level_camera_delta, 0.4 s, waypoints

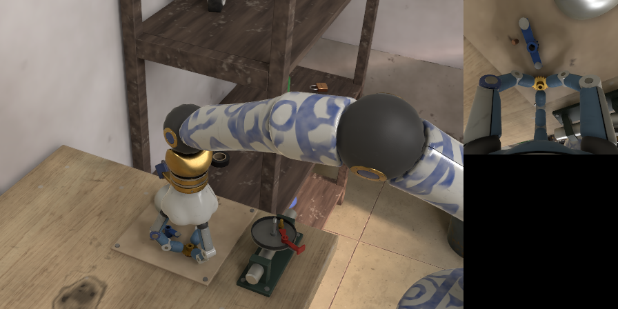R -48 768 768, 0 100 0, 100 0 8, 21, tips 0 -20 133, 16 9 133, -16 9 133. Camera 784, 2 59 81, 100 -3 0

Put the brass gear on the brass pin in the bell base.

R500495500500500500485t500503497i494497496m505497496
